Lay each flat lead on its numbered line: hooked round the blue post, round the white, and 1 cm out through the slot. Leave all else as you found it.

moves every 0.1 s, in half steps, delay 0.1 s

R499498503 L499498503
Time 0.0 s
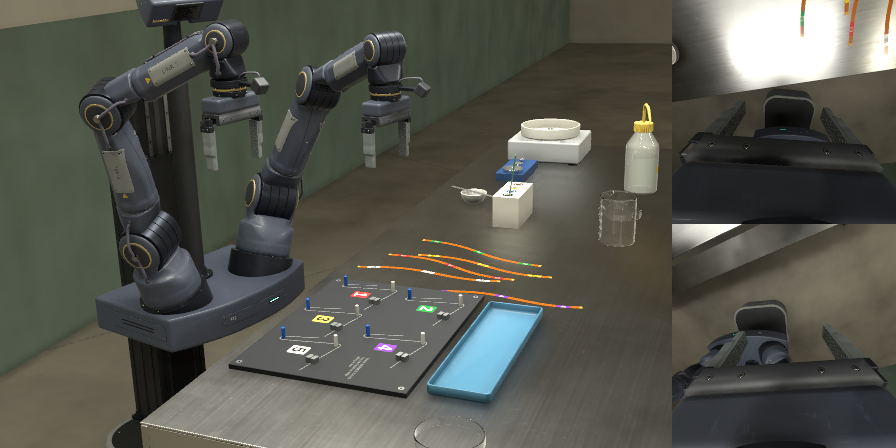C517 R446604684500600500438500421110e381578713 L521617727500600501438500421110e485586791

R499500503 L499500503
hold
Re498492501 Le501490504
hold
Re492482503 Le500480506
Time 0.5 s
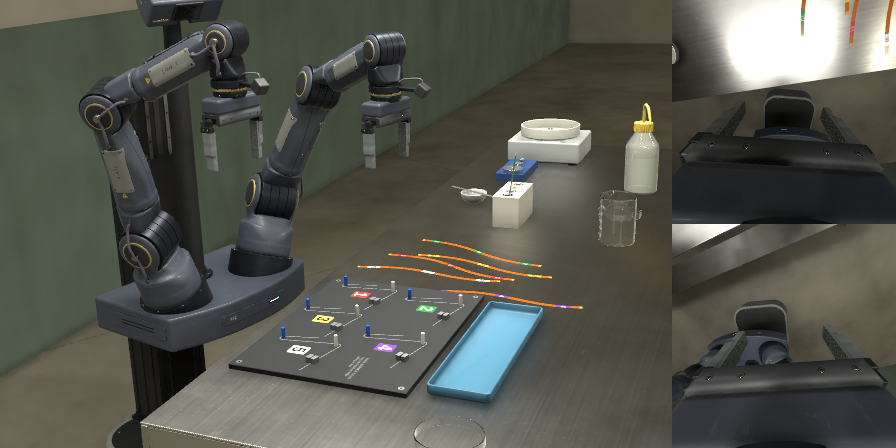C517 R446604684500600500438500421110e381577713 L521617728500600501438500421110e485585791

Re492478503 Le501476508
Re491476503 Le500472511
Re492474501 Le501472508
Re490472502 Le501468508
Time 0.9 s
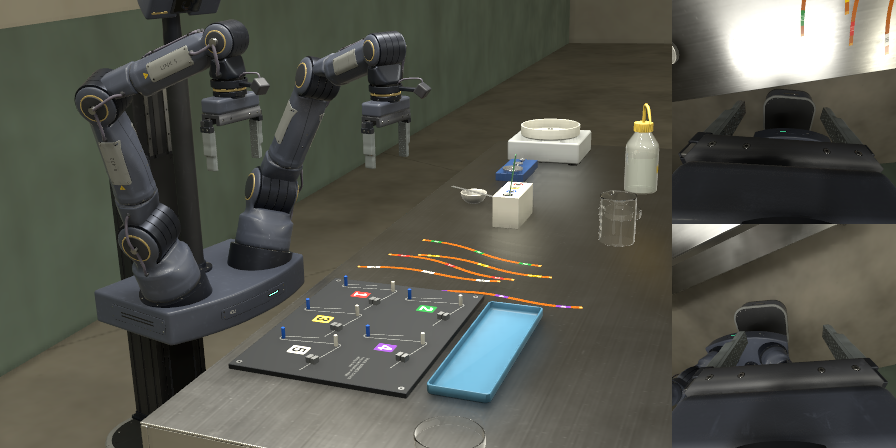C517 R446604684500600500438500421110e379573714 L521617728500600501438500421110e485580793

Re491468503 L498500501e501464508
Re491466503 Le501464508
R499500503e491462503 Le501460508
Re491460503 Le503458508
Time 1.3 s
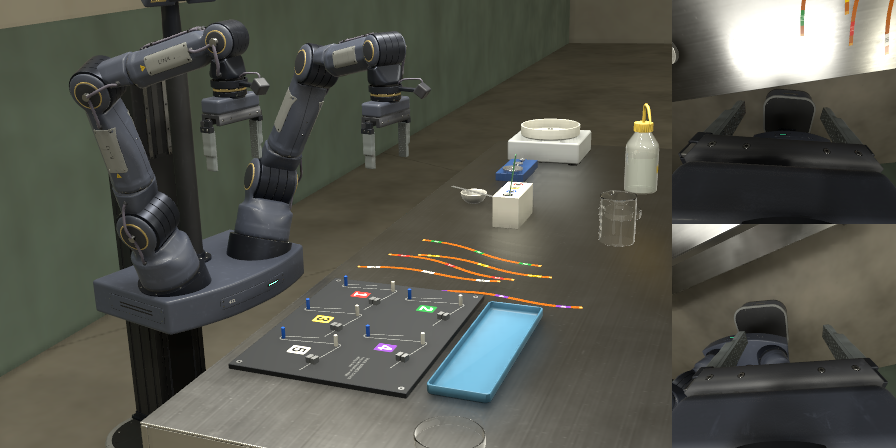C517 R446604684500600500438500421110e377566714 L521617727500600501438501421110e485572795

Re492458503 Le503458508
Re494460502 Le504460505
Re494460502 Le503460503
Re496460501 Le503460503
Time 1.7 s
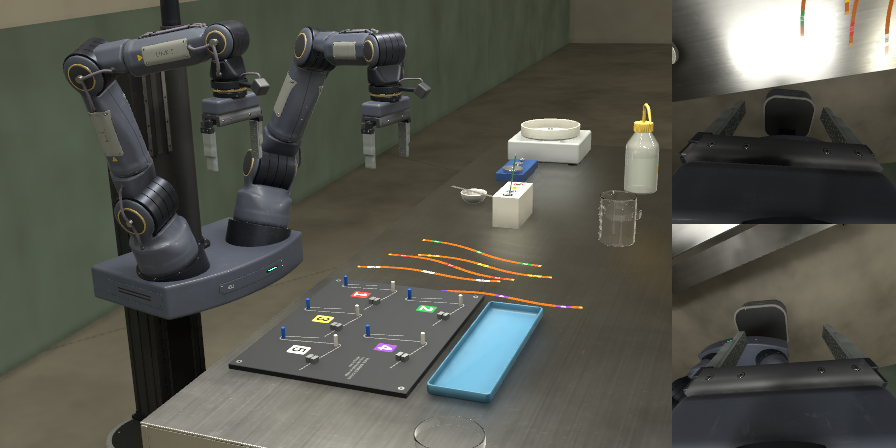C517 R446604684500600500438500421110e375558715 L521617728500600501438501421110e485563797

Re496458501 Le503460501
Re498460501 Le504462501
Re500460500 Le504462499
Re500460500 Le504462499
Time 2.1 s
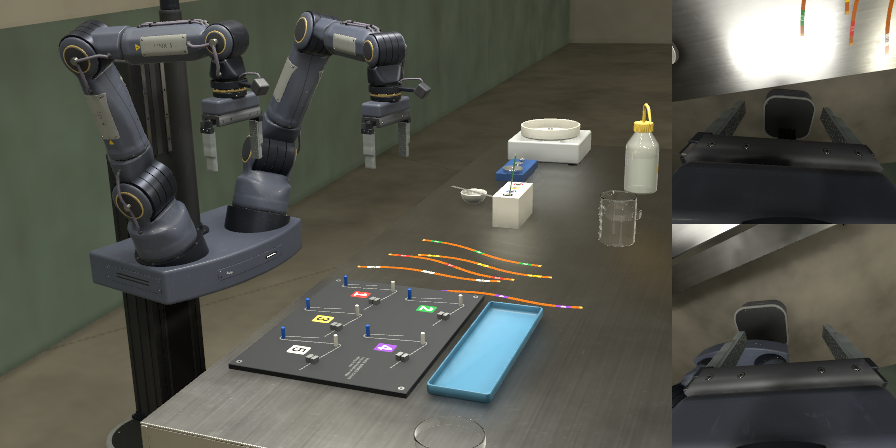C517 R446604684500600500438500421110e374549715 L521617727500600501438500421110e486555797

Re502460499 Le505464496
Re502458499 Le505462496
Re503460497 Le507464495
Re503460497 Le507464495
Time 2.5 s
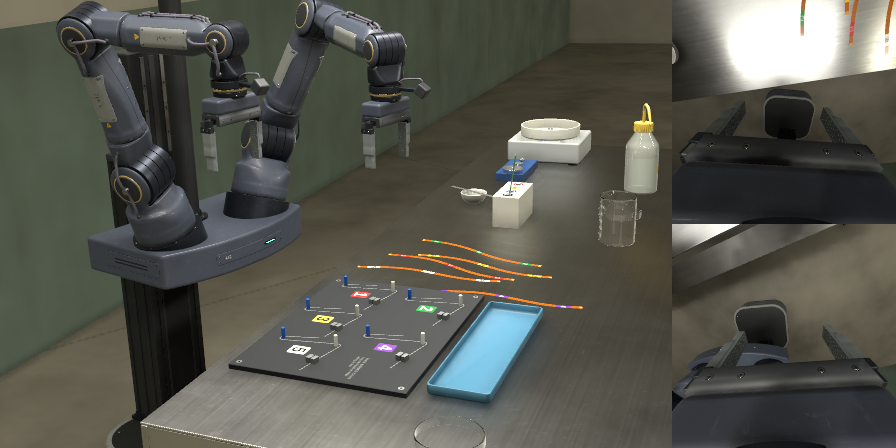C517 R446604684500600500438500421110e375540715 L521617728500600501438500421110e487546797

Re505460496 Le506464493
Re506458498 Le506464493
Re508458497 L501498502e507464491
R499496503e509458495 Le507466491
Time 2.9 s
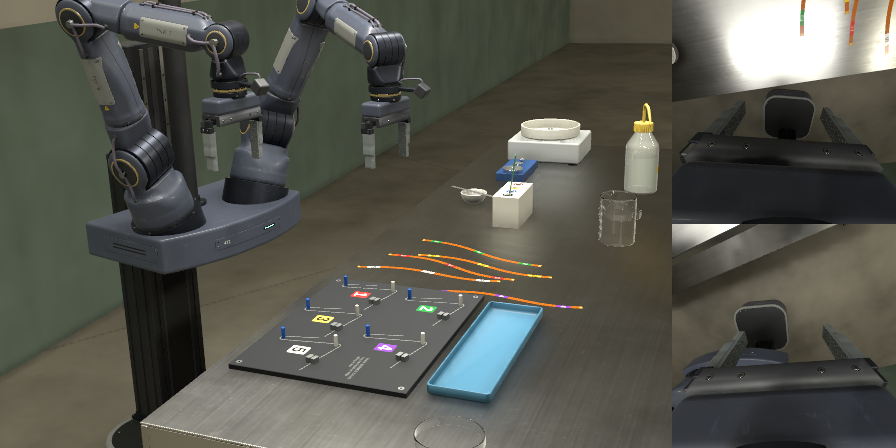C517 R446604684500600500438500421110e376531715 L521617728500600501438500421110e488538796

Re507466495 Le505470492
Re507472495 Le504476494
Re507478495 Le504482494
Re505482496 L499496503e505484496
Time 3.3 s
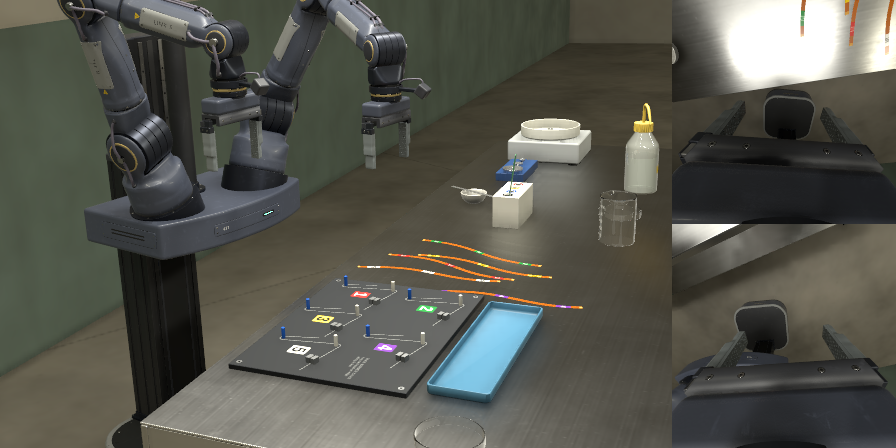C517 R446604684500600500438500421110e377523714 L521617728500600501438500421110e489532794

Re505484496 Le503486497
hold
Re504492499 Le501494497
hold
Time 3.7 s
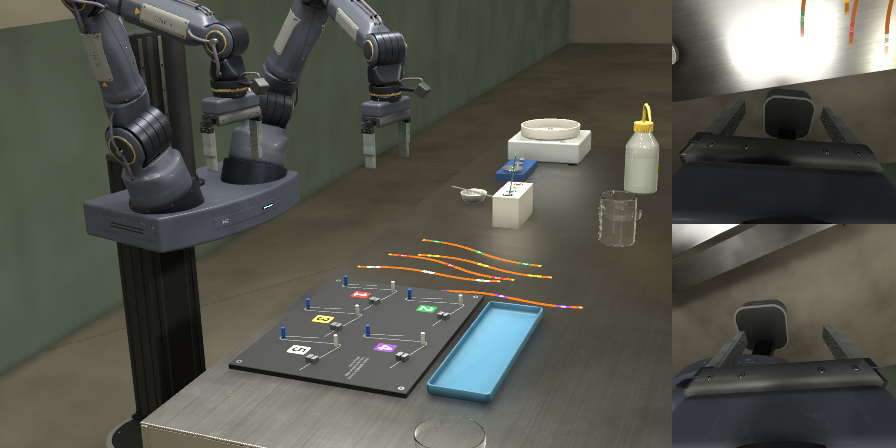C517 R446604684500600500438500421110e378520713 L521617728500600501438500421110e490529793

hold
hold
hold
hold
B503497501
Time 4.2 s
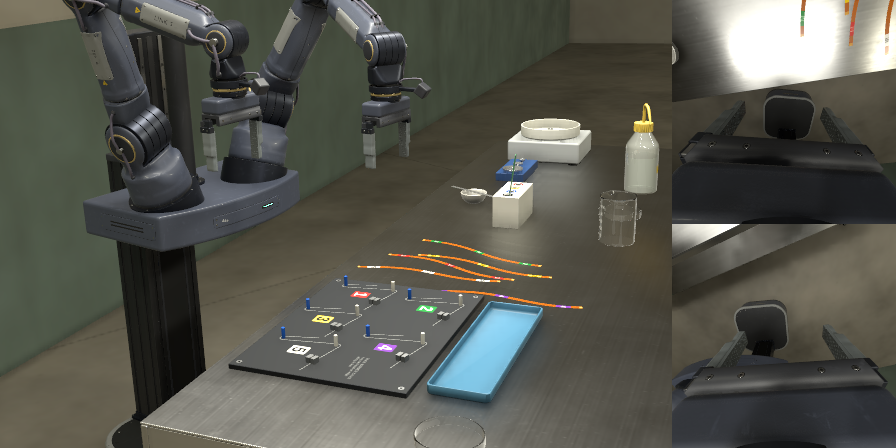C517 R446604684500600500438500421110e378519713 L521617728500600501438500421110e490528793

B508490504
L499498498 B514483508
B521476511
B527470513
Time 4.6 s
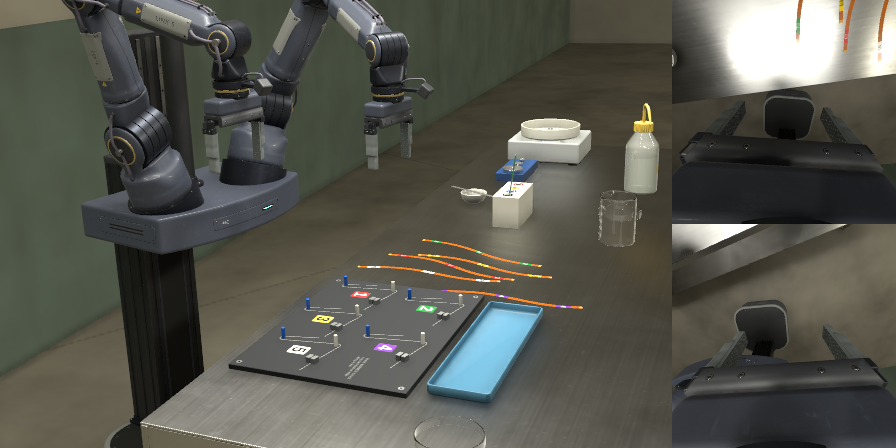C517 R448604680500600500439500420110e379519707 L522617724500600500439500420110e490528789

B531464516
R498498501 B536459518
B540455520
B542452521
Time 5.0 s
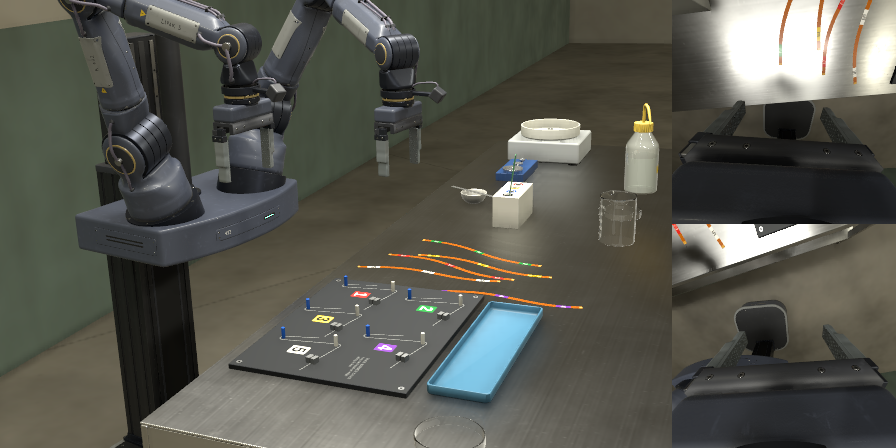C517 R455604658500600500444500417110e385519686 L527617707500600500444500417110e491528772

B544450523
B545449523
B545449523
B544450522
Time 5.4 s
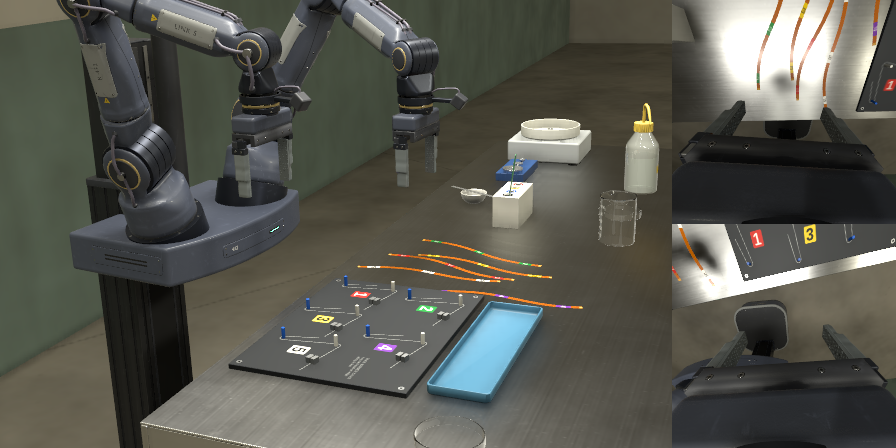C517 R466604633500600500450500414110e394519656 L534617686500600501450500414110e494528749

B543451521
B539455520
B535460518
B531464516
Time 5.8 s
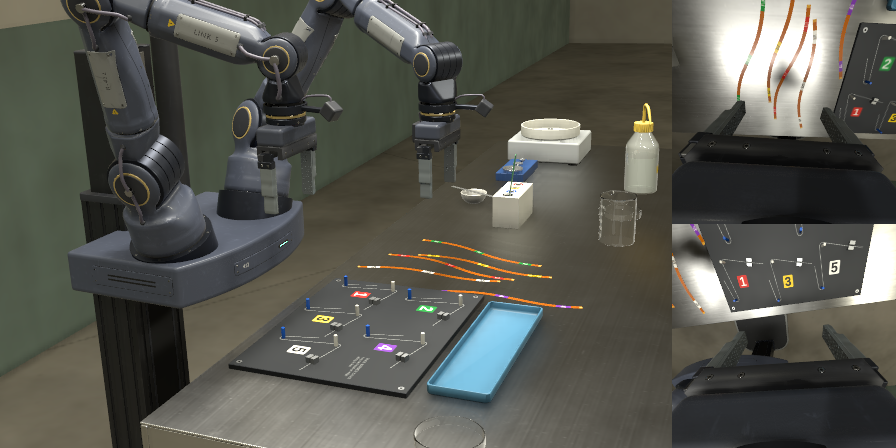C517 R477604612500600500455500411110e404519627 L542617668500600501454501411110e498528727

B526470513
B521477511
B514484508
B507491504
